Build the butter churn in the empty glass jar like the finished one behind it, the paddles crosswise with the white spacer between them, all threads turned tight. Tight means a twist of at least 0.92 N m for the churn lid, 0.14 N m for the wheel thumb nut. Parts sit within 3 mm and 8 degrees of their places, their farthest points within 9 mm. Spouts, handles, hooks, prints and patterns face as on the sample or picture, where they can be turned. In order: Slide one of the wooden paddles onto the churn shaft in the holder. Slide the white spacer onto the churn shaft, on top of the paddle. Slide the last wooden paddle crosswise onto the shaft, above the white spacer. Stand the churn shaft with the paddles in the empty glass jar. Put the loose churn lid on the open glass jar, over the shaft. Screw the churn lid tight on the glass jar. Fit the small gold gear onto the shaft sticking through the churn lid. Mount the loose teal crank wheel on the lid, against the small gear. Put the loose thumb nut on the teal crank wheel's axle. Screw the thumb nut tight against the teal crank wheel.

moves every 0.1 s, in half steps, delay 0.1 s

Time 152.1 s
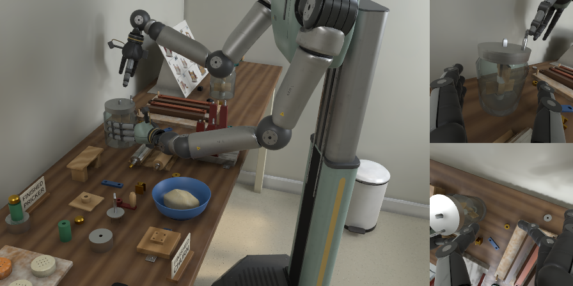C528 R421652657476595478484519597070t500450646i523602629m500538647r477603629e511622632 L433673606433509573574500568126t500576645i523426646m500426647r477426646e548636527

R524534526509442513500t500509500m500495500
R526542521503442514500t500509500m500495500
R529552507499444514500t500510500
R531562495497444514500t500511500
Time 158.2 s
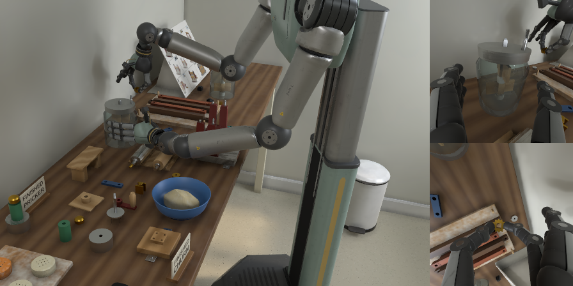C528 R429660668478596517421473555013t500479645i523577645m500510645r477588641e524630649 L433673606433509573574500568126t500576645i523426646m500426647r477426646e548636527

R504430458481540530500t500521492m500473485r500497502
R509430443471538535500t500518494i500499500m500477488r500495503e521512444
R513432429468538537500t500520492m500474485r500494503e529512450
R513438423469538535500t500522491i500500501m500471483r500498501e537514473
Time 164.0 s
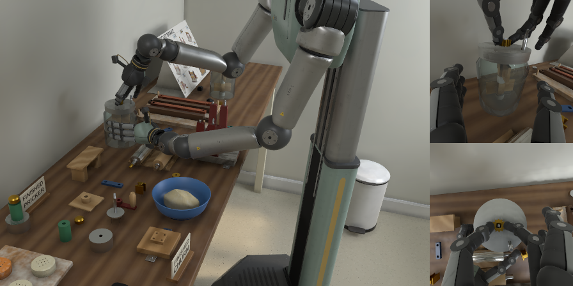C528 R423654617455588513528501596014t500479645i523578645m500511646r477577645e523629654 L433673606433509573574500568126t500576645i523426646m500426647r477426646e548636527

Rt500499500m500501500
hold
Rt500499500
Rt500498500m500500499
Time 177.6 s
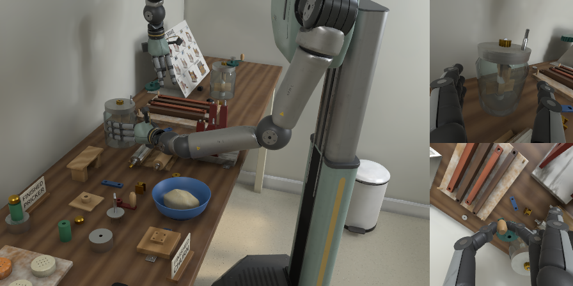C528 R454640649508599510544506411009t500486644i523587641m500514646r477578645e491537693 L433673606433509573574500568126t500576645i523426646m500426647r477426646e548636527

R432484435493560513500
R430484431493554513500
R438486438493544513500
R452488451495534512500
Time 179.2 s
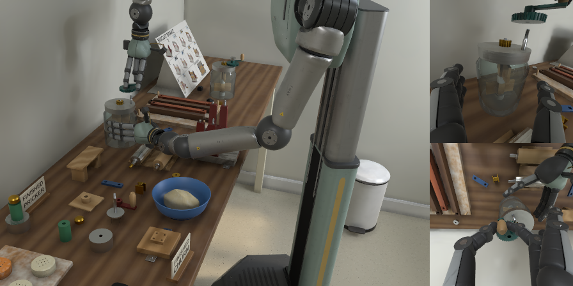C528 R440636622496600499484498401009t500486644i523587641m500514646r477578645e483540680 L433673606433509573574500568126t500576645i523426646m500426647r477426646e548636527

R523504474
R513508487
hold
R502500498
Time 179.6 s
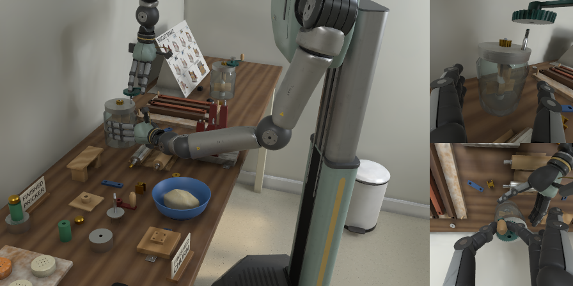C528 R444637618494600498484497401009t500486644i523587641m500514646r477578645e482540679 L433673606433509573574500568126t500576645i523426646m500426647r477426646e548636527

hold
hold
R504500500
R504504500
R504508500
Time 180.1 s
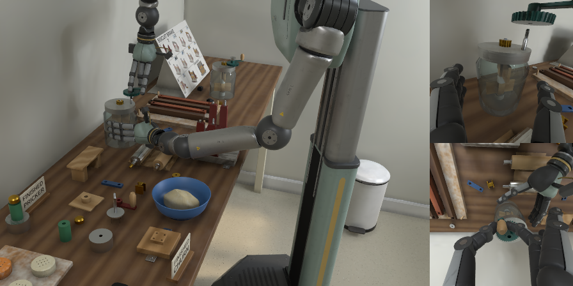C528 R444638618494600498484497401009t500486644i523587641m500514646r477578645e482541679 L433673606433509573574500568126t500576645i523426646m500426647r477426646e548636527

R502512500
R502514498
R502512498
R504508498
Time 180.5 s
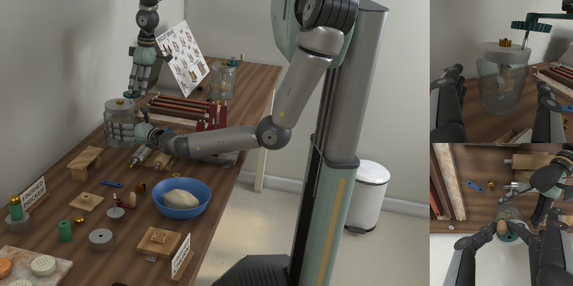C528 R444641618494600498484497401009t500486644i523587641m500514646r477578645e482542679 L433673606433509573574500568126t500576645i523426646m500426647r477426646e548636527

R504504498
hold
hold
hold
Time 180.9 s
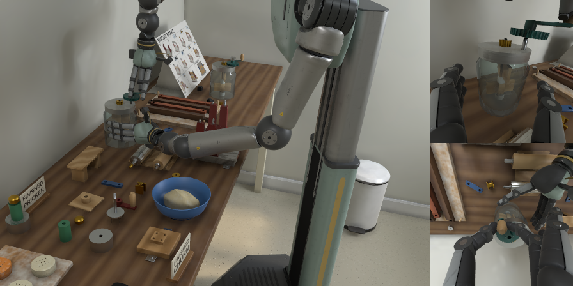C528 R444643618494600498484497401009t500486644i523587641m500514646r477578645e482543678 L433673606433509573574500568126t500576645i523426646m500426647r477426646e548636527

hold
hold
hold
R506496499
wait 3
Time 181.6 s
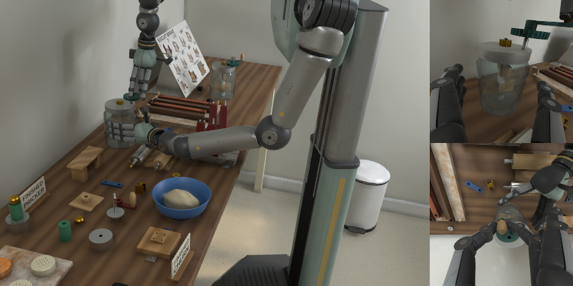C528 R444643618494600498484497401009t500486644i523587641m500514646r477578645e482543679 L433673606433509573574500568126t500576645i523426646m500426647r477426646e548636527

R504498500
hold
R502496498
hold
hold
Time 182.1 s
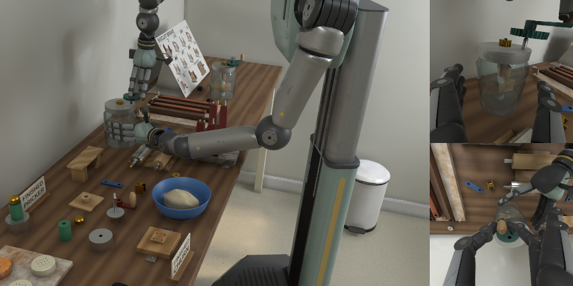C528 R444643618494600498484497401009t500486644i523587641m500514646r477578645e482543679 L433673606433509573574500568126t500576645i523426646m500426647r477426646e548636527

R506498499
hold
hold
hold
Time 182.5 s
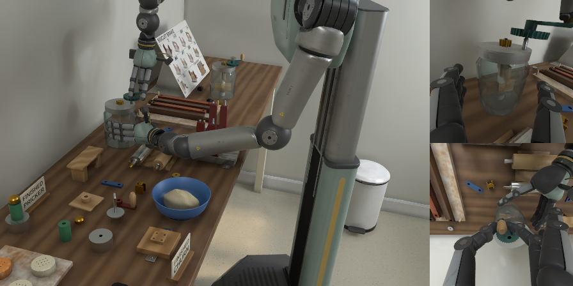C528 R444643618494600498484497401009t500486644i523587641m500514646r477578645e482543679 L433673606433509573574500568126t500576645i523426646m500426647r477426646e548636527

R506496501
R504496500
R502496500
hold
R502498498
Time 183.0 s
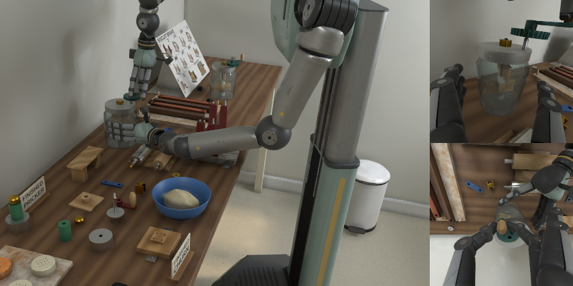C528 R444643618494600498484497401009t500486644i523587641m500514646r477578645e482543679 L433673606433509573574500568126t500576645i523426646m500426647r477426646e548636527

hold
hold
R504496498
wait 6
R504496496
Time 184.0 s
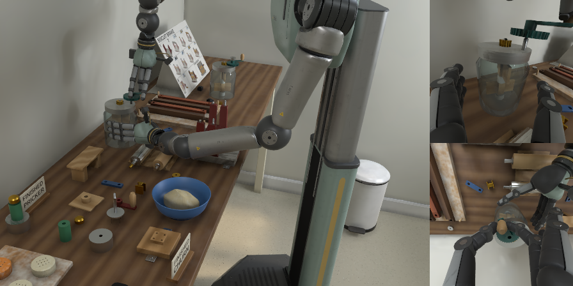C528 R444643618494600498484497401009t500486644i523587641m500514646r477578645e482543679 L433673606433509573574500568126t500576645i523426646m500426647r477426646e548636527

hold
R506498499
hold
R506496501
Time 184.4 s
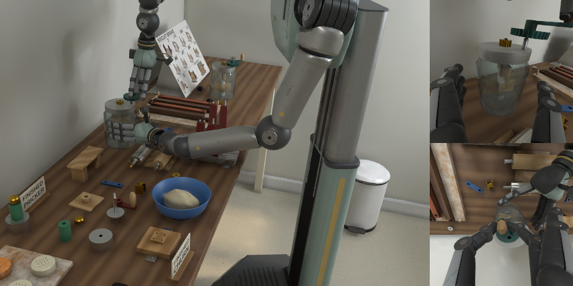C528 R444643618494600498484497401009t500486644i523587641m500514646r477578645e482543679 L433673606433509573574500568126t500576645i523426646m500426647r477426646e548636527

R506496503
R504496502
R500498500
hold
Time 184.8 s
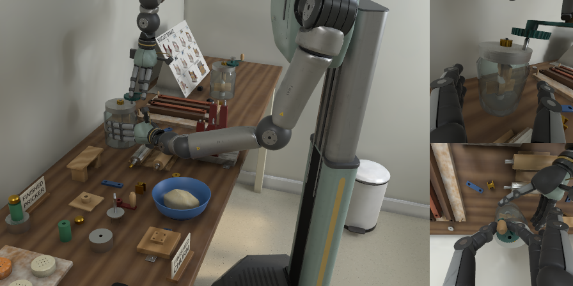C528 R444643618494600498484497401009t500486644i523587641m500514646r477578645e482543679 L433673606433509573574500568126t500576645i523426646m500426647r477426646e548636527

R500498498
R502496498
R502496496
R504496496
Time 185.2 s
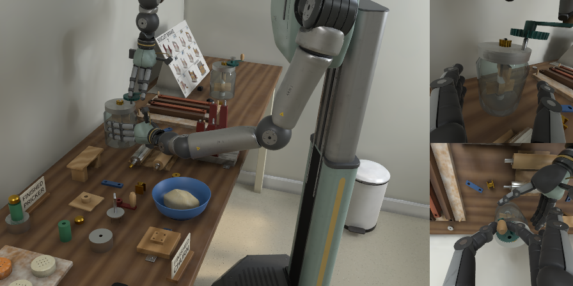C528 R444643618494600498484497401009t500486644i523587641m500514646r477578645e482543679 L433673606433509573574500568126t500576645i523426646m500426647r477426646e548636527

R506498499
hold
hold
hold
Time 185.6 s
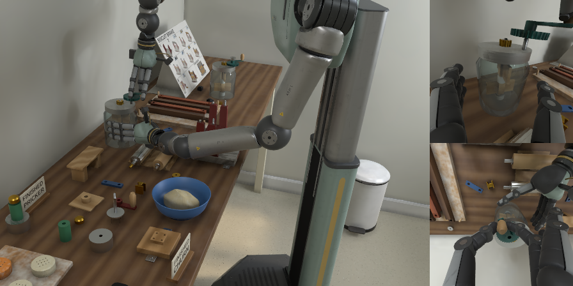C528 R444643618494600498484497401009t500486644i523587641m500514646r477578645e482544679 L433673606433509573574500568126t500576645i523426646m500426647r477426646e548636527

R504496500498500498500
R502494500
R500496500498500496500
R500496498499500494500
R502498498
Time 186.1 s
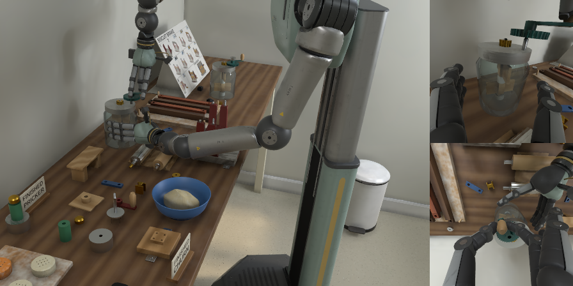C528 R443643618496600496484496401009t500486644i523587641m500514646r477578645e482544679 L433673606433509573574500568126t500576645i523426646m500426647r477426646e548636527

R502500498
R502502500
hold
hold
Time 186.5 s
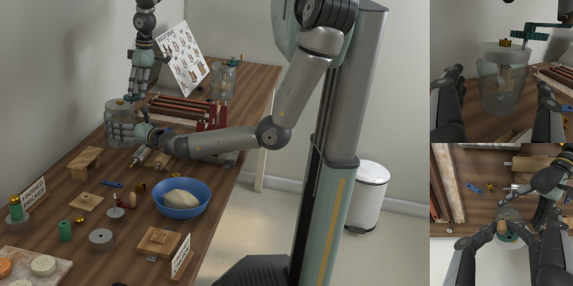C528 R443643618498600496484496401009t500486644i523587641m500514646r477578645e482544678 L433673606433509573574500568126t500576645i523426646m500426647r477426646e548636527

hold
R502502498
R504504498
R504504498
R504504500
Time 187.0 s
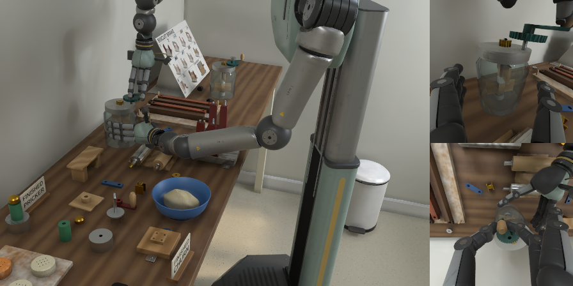C528 R443644618498600496484496401009t500486644i523587641m500514646r477578645e482545678 L433673606433509573574500568126t500576645i523426646m500426647r477426646e548636527

hold
hold
hold
R504504498
R504510498
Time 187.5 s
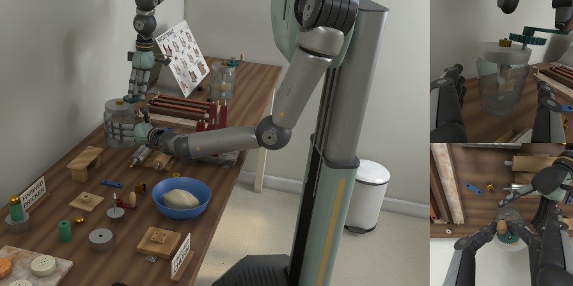C528 R443645618498600496484496401009t500486644i523587641m500514646r477578645e482545678 L433673606433509573574500568126t500576645i523426646m500426647r477426646e548636527

R502512498
R502510500
hold
R504500498
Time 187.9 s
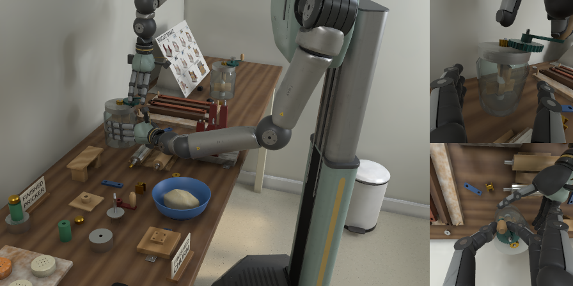C528 R443647618498600496484496401009t500486644i523587641m500514646r477578645e481547678 L433673606433509573574500568126t500576645i523426646m500426647r477426646e548636527

R504498498
hold
Rt500515494i500501499m500475488
Rt500505498m500491497
Rt500499500i500501500m500500501
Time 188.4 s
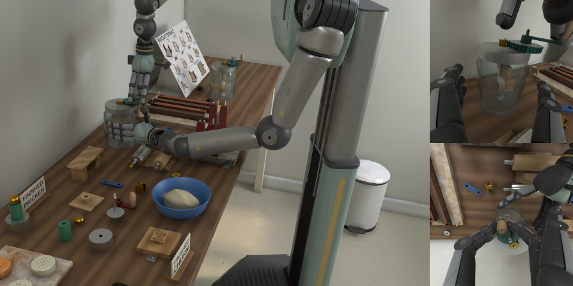C528 R443648618498600496484496401009t500486644i523587641m500514646r477578645e481547678 L433673606433509573574500568126t500576645i523426646m500426647r477426646e548636527

Ri500502499m500501500
hold
Rt500499500m500500499
Rt500497500m500502499
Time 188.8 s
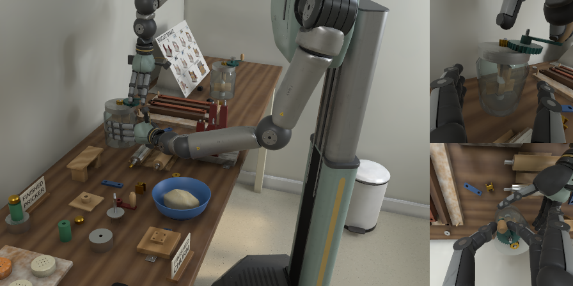C528 R443648618498600496484496401014t500485645i523587641m500516647r477578645e481547678 L433673606433509573574500568126t500576645i523426646m500426647r477426646e548636527

Rt500492500i500505497m500506499r500508496
Rt500487500i500507495m500511500r500514492
Rt500488500i500511491m500511500r500514492
Ri500509493r500513491
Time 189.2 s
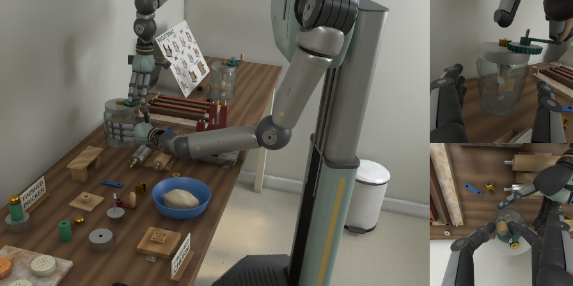C528 R443648618498600496484496401024t500479645i523590640m500521646r477584642e481547678 L433673606433509573574500568126t500576645i523426646m500426647r477426646e548636527

Rm500503500r500512491
Rr500510492
hold
Ri500504497
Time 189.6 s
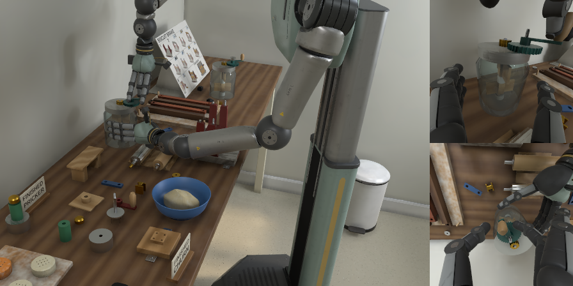C528 R443648618498600496484496401040t500471645i523595635m500528646r477599632e481547678 L433673606433509573574500568126t500576645i523426646m500426647r477426646e548636527

hold
R502494500i500504497r500501499
R502474502i500504496
R497452508i500504496
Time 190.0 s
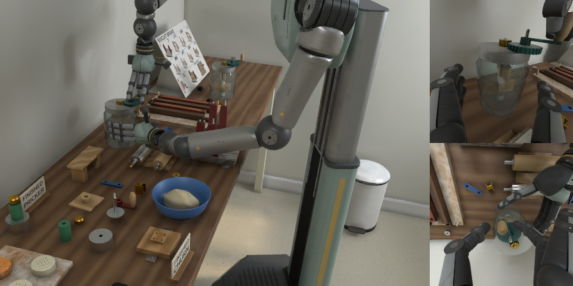C528 R443648618498600496484496401040t500470645i523598633m500528646r477602630e481547678 L433673606433509573574500568126t500576645i523426646m500426647r477426646e548636527

R483450535500502502500e512468519
R470460565502504504500
R462476585504506504500
R461492591506506505500
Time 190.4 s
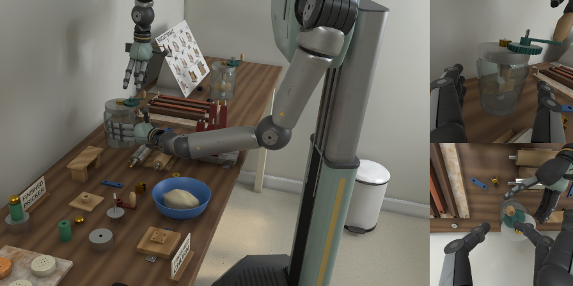C528 R439638626496600496482496402040t500470645i523602629m500528646r477602629e484541683 L433673605433509573574500568126t500576645i523426646m500426647r477426646e548635527

R466512589506502503500
R472528586
R478546584506498501500e508518517
R484556581506498499500e501522506
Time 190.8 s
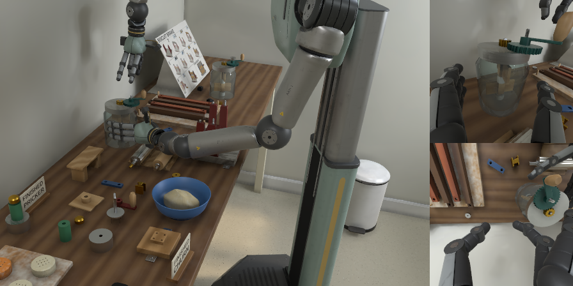C528 R431640646494600499480498402040t500470645i523602629m500528646r477602629e488542690 L433673606433509573574500568126t500576645i523426646m500426647r477426646e548635527

R487558577506498499500e500530504
R487562573506496499500e496530500
R489564575506496499500
R489562573506498499500
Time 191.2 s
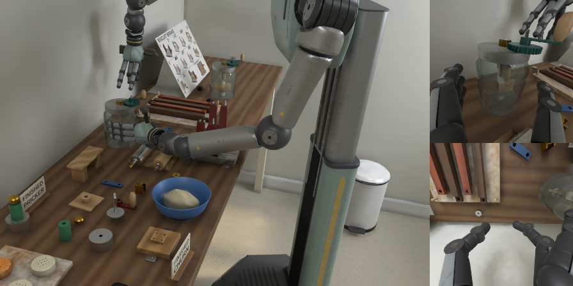C528 R427654664496600503482502402040t500470645i523602629m500528646r477602629e489548692 L433673606433509573574500568126t500576645i523426646m500426647r477426646e548636527

R490562567
R488564563500502498500
R488564559498508498500
R491562553494514497500
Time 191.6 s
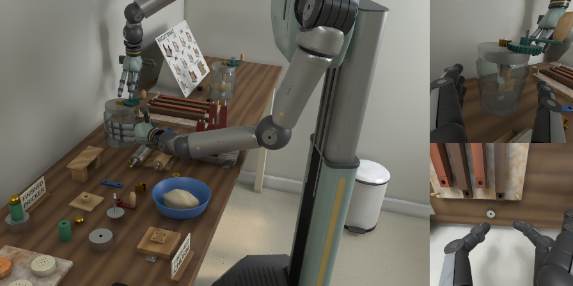C528 R424667678497600505483505402040t500470645i523602629m500528646r477602629e487557690 L433673606433509573574500568126t500576645i523426646m500426647r477426646e548636527

R494554542492514499500
R495540528494512499500
R499520512498508500500
R502504500
